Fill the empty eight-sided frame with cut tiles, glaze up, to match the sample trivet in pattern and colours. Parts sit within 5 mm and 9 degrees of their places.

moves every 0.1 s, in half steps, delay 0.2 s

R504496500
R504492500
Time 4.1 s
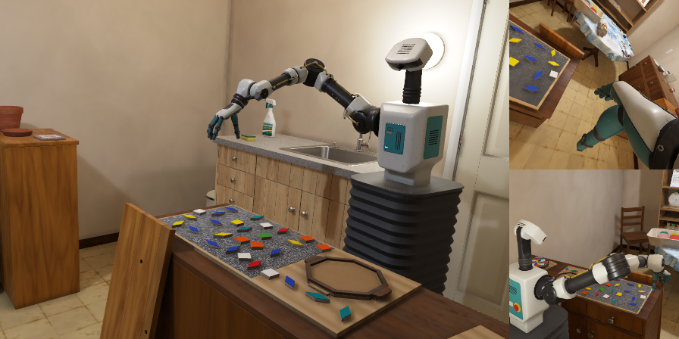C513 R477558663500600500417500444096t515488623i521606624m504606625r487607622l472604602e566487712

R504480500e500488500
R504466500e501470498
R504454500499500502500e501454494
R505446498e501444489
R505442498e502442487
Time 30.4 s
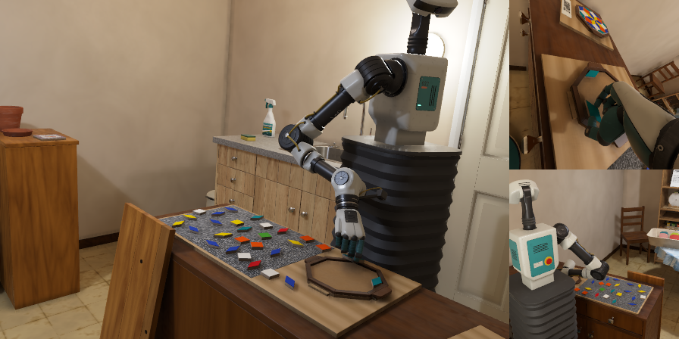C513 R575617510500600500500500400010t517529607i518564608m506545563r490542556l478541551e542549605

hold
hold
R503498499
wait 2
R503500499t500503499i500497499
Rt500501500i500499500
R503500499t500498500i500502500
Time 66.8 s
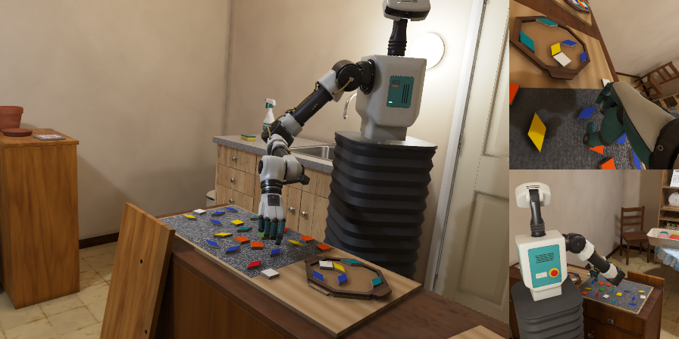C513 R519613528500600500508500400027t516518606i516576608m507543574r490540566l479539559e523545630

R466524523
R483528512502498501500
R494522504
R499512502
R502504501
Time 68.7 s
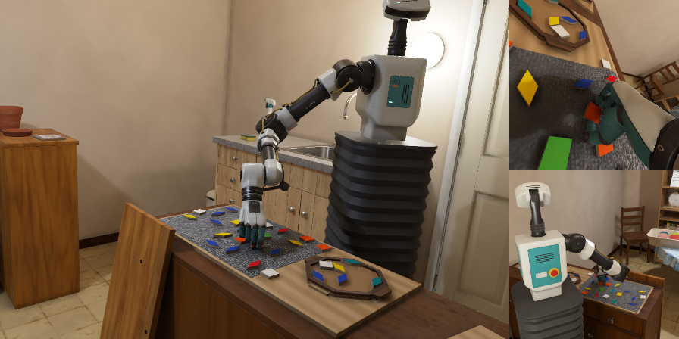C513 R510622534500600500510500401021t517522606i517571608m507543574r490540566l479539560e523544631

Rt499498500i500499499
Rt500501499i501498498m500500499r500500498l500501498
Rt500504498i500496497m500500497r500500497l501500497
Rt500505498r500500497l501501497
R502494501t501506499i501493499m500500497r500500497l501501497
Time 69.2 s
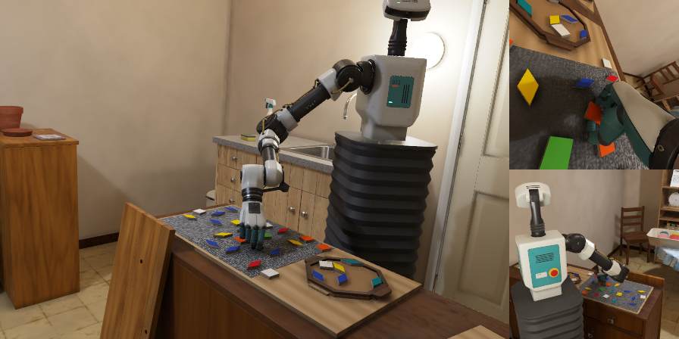C513 R510622534500600500510500401019t517522606i517568607m507543573r490540565l478539559e523544631

R503482499m500500497r500500497
R503468499m500500497r500500497l500500498
R507454495500502500500t500505498i501493497m500500497r500500497l500500498
R514450489500506500500
R532462471500514500500m500500497r500501497l500501498
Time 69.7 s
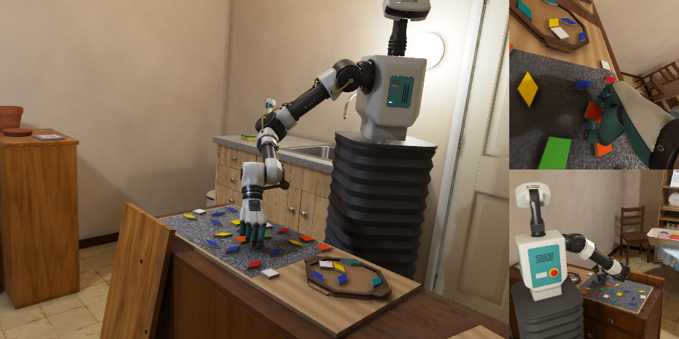C513 R510618534500600500510500401018t518523607i517568608m507543568r490540560l479540555e519540632

R551482452500524500500
R571494430500534500500
R585496415500542500500m500501498r500501499l500501498
R594496406500544500500
R596498405499546502500
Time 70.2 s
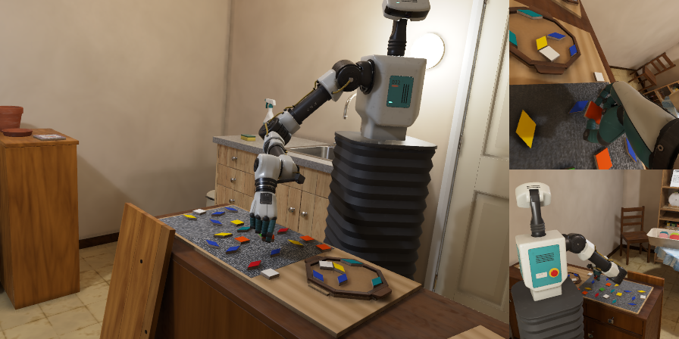C513 R522612522500600500490500400018t518523607i517568608m507543565r490541557l478541552e535556623

R596498405499546502500m500501499r499501499
R596498405501546503500
R593498408501546503500
R594498410499544502500
R584498421500540500500
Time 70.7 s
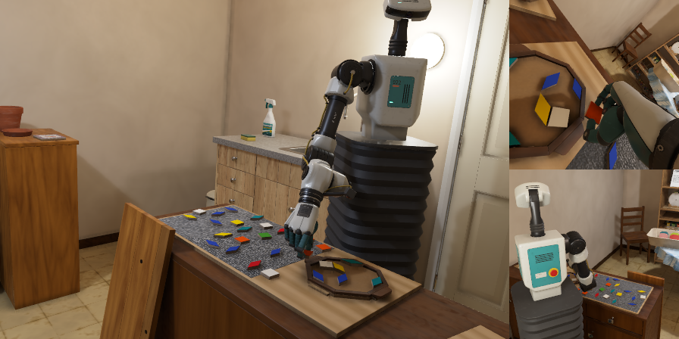C513 R546612497500600500451500413018t518523607i517568608m507545563r490542556l478542551e573566595

R569498434500532500500
R551502452499524502500
R538506468499516502500
R522512482499510502500
R512514490498506499500
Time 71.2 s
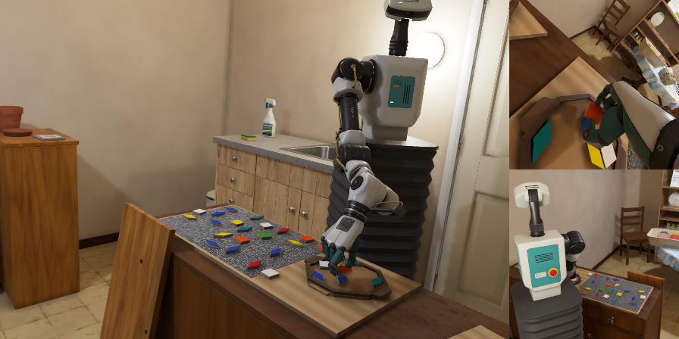C513 R563613479500600500427500431018t518523607i517568608m507545563r490542556l478542551e589555576

R505512498
R504506502
hold
hold
hold
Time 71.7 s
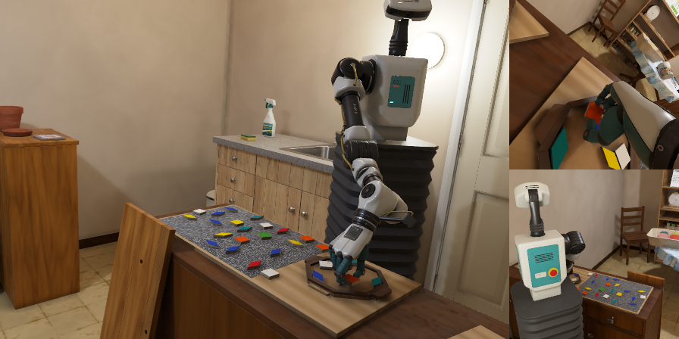C513 R566617477500600500425500434018t518523607i517568608m507545563r490542556l478542551e590553573

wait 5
R500494504
hold
R501496503
hold
hold
R502498501
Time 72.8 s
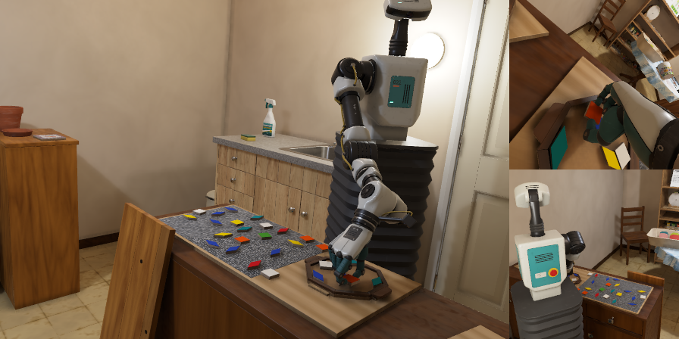C513 R565617478500600500425500434018t518523607i517568608m507545563r490542556l478542551e590553573

R502502501
R502506501
R504508502
R504504502499498502500
Rt498504498r500501500
R501496503500500500500
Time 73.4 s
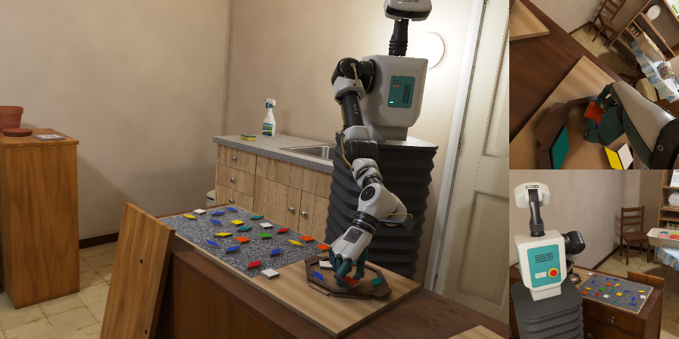C513 R566619477500600500425500434018t518523607i517568608m507545563r490542556l478542551e590553573

hold
hold
hold
R501498503t500502499i501496499
Rt501500500i500499500
R502498501t500498500i500502500
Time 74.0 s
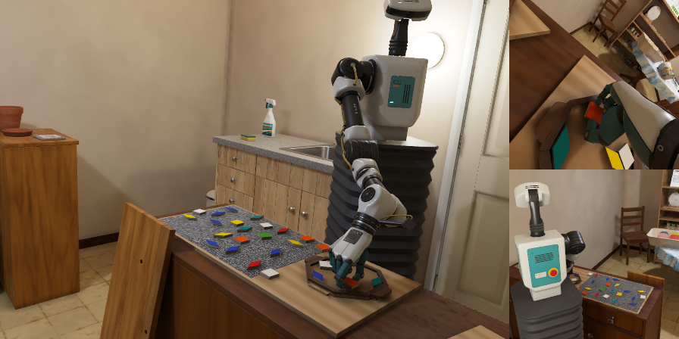C513 R566619477500600500425500434018t516524607i517569608m507545563r490543556l478542551e590553573

R502496501t499495501i499504500
R502486501t498493501i499507499m500499503r500499502l500499501
R500476504t499496499m500499506r500500504l501498505
R495470506t500499499i500503499r500499504l500499504
R482468509m500500506l501498504
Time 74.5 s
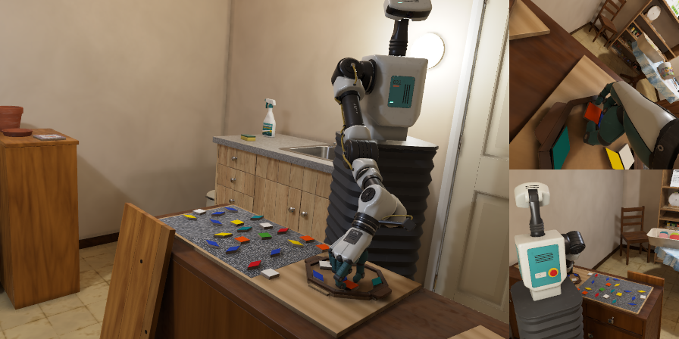C513 R565618477500600500425500434027t516518608i516575608m507544564r490542557l478541551e590553573

R453476514500502500500m500500505r500497504l500499504
R420488525m500499505r500498504l501499504
R387494533500504500500r500499504
R369496538500504500500
R372496537500504500500r500500502l500500501
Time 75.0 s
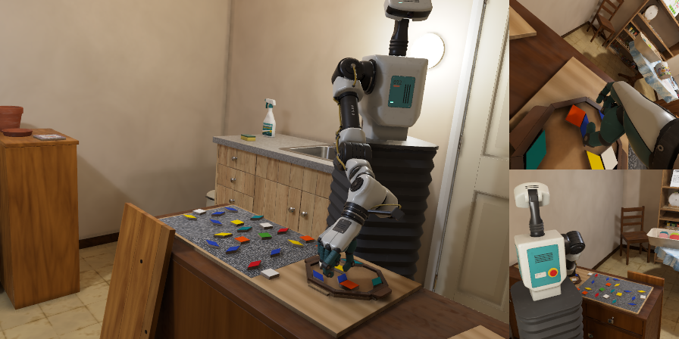C513 R553613481500600500424500435027t516518607i516576607m507543573r490540564l479539558e580557578

R384496536500504500500
R407504530
R427512522499502502500
R454524515
R475526510
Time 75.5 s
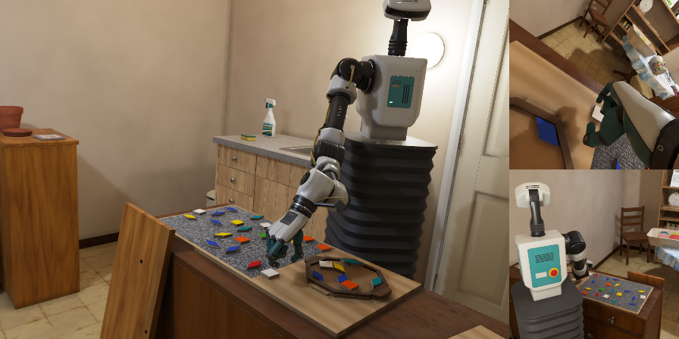C513 R523614490500600500422500437027t516518607i516576607m507543574r490540566l478539560e563557583

R490520506500502500500
R496512503
hold
hold
R503496504
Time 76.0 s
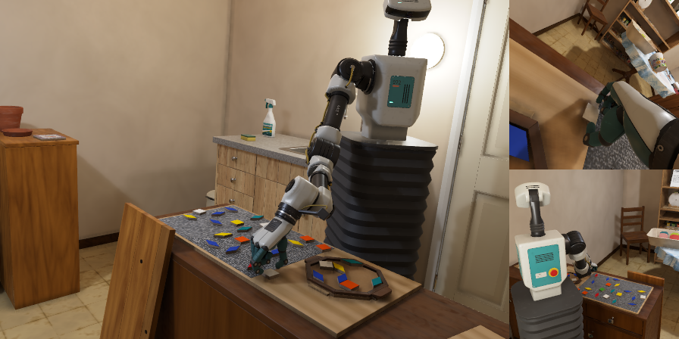C513 R518620491500600500422500438027t516518607i516576607m507543574r490540566l478539560e562556582

hold
hold
hold
R502504501t501505500i500495500
R504510502
R504508502500498500500i501495500
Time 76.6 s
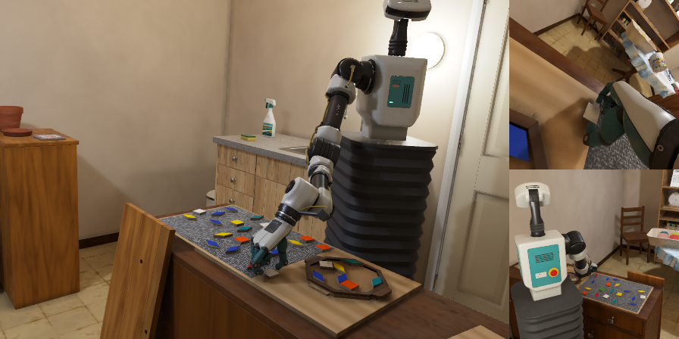C513 R518621491500600500422500438027t516518607i516576607m507543574r490540566l478539560e563556582

Ri500495500
Rt500501500i500495500
R501494503t500497500i500499500
Rt500500499i500499499m500500499r500500499l501500499
Rt500504498i501497498m500500497r500500497l501500497
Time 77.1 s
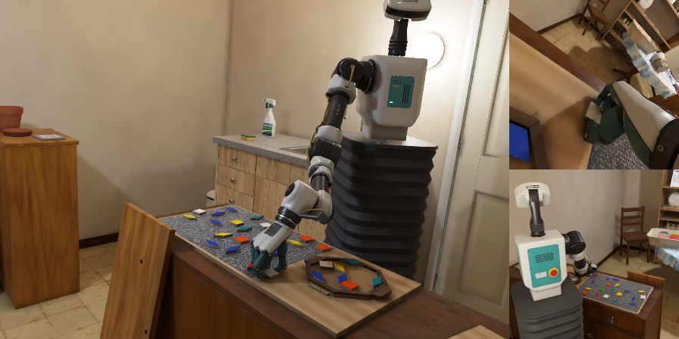C513 R518622491500600500422500437020t517521607i517569608m507543574r490540566l478539560e563556581

Ri501495498
R502494501m500500497r500500497l501500497
R502482501t500505499i501493498m500500497r500500497l501500497
R504466502m500500497
R508452502499498502500m500500497r500500497l500500498
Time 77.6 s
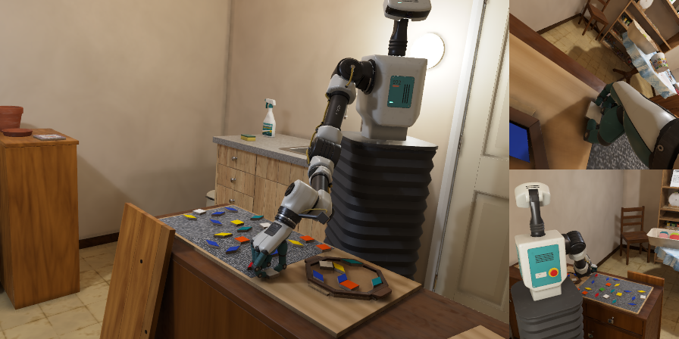C513 R518621491500600500422500437018t517523606i517569607m507543570r490540562l479539556e563556581

R521446499499492502500m500500497r500501497l500500498
R547462495500482500500
R577482489500470500500m500500497r500501498l500501498
R608494485502458501500
R626496480500450500500
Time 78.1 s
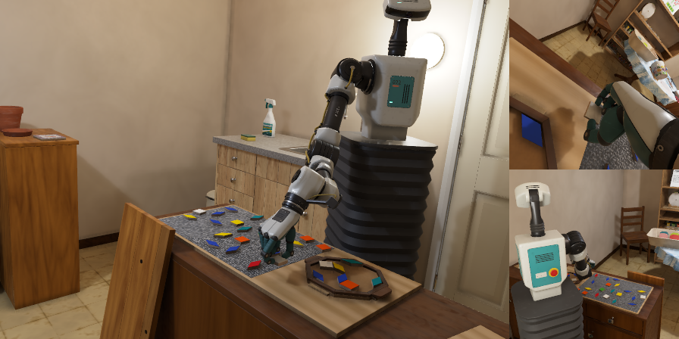C513 R527613489500600500430500428017t517524607i517569607m507543565r490540558l479539553e564559586

R636496478501446498500m500501499r500501499l500501499
R634498482501446498500
R623496481500450500500
R612498482498454499500m500501499r499501499l500501500
R589500486498464499500
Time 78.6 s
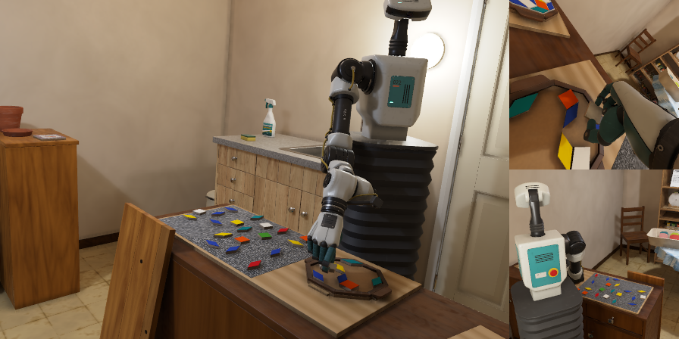C513 R560613484500600500470500405018t517524607i517569607m507544563r490541557l478541551e579562586

R569506492500472500500
R547512495500482500500
R528514498500490500500
R513512502
R504506500498498499500
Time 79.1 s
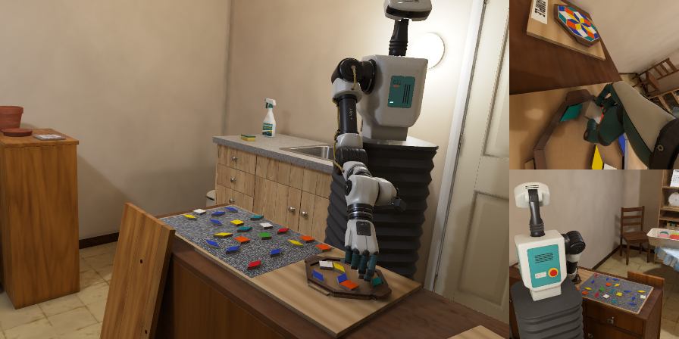C513 R576616481499600500492500400018t517524607i517569607m507545563r490542556l478542551e586561584

hold
hold
R501496503500500500500
hold
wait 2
R501498503500504500500
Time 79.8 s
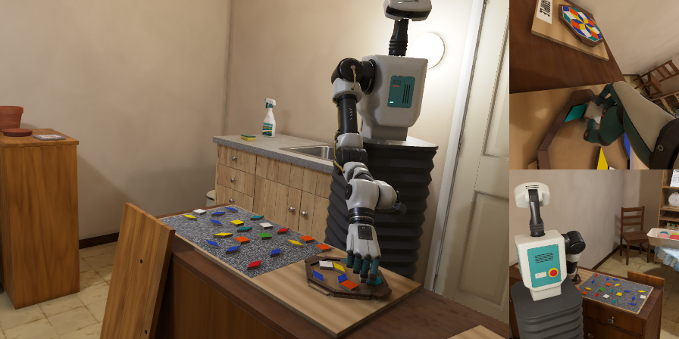C513 R576617481500600500493500400018t517524607i517569607m507545563r490542556l478542551e586561584

R498502504500506500500
R499510502
R501514503500502500500
hold
hold
R502496501
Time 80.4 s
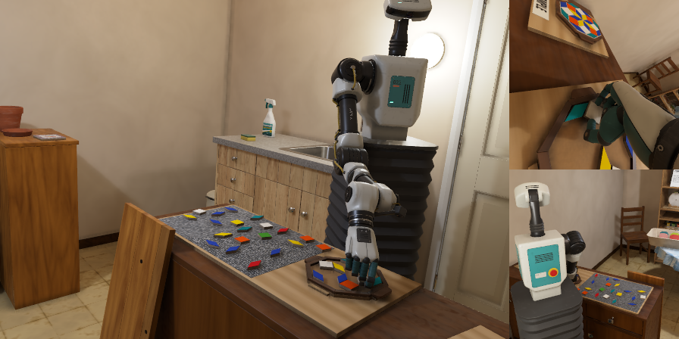C513 R576620481500600500490500400018t517524607i517569607m507545563r490542556l478542551e586561584

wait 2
R502498501t500503499i501494499r500501500
Rt500501500i500498500
Rt500499500i500501500r500499500
Rt500497500i500503499r500499500
R501488503
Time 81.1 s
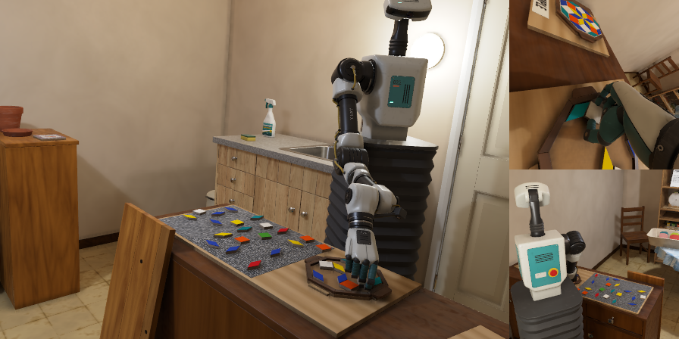C513 R576620481500600500490500400019t517523607i517569608m507545563r490543556l478542551e586561584

R500476504
R494466508500498500500m500499504r500499502l501498502
R486464515500494500500m500499506r500499506l501498503
R461474534500484500500i499501500m500500506l501498506
R432486556500472500500m500500506
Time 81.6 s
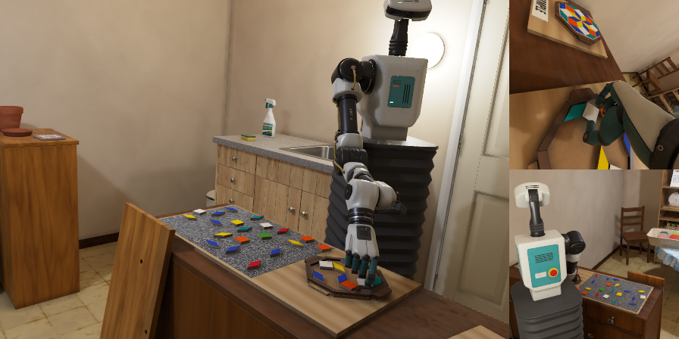C513 R575615482500600500491500400022t517521607i517572607m507544565r490541558l478540552e585562586

R404494577500462500500t500501500m500500505r500500502
R388496590500454500500m500499504r500500502l500500502
R382498598500450500500r500500502l500500502
R383496596501450498500r500500502
R390496591501454498500r500500502
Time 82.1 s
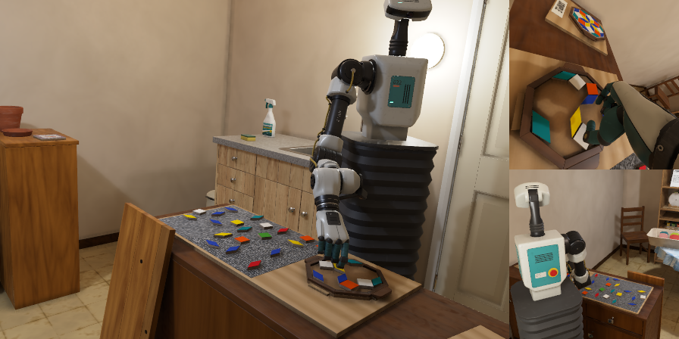C513 R553613499499600500521500402022t517521607i517572607m507543573r490541564l479539558e556564603

R400496580501460498500
R421504565501466498500
R438512548500474500500
R460522531500484500500
R477526520500492500500
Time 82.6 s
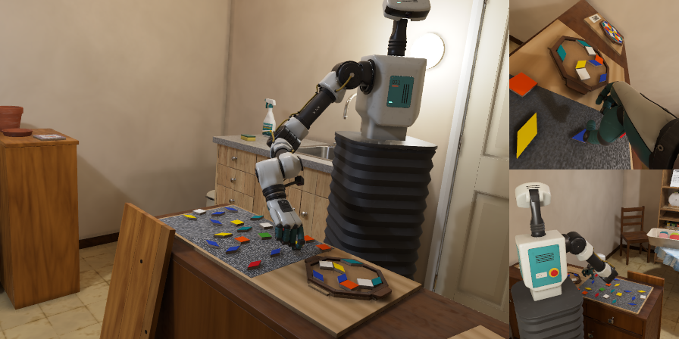C513 R528614519500600500555500416021t517522607i517572607m507543574r490541566l479539559e529550615

R491522509502496501500
R498514504
hold
R500498500500500500500
R502496501
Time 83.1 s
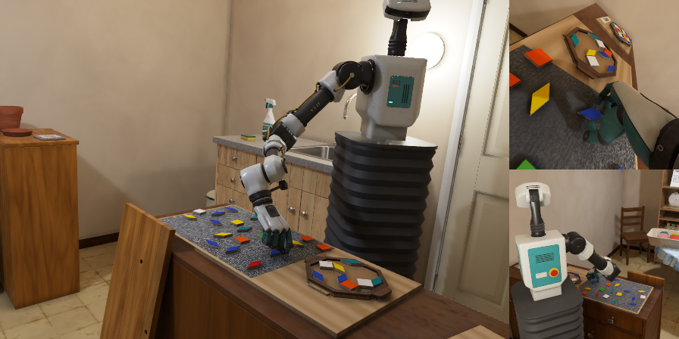C513 R524620523500600500560500420021t517522607i517572607m507543574r490541566l479539559e529550615

hold
hold
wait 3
R503498499
hold
hold
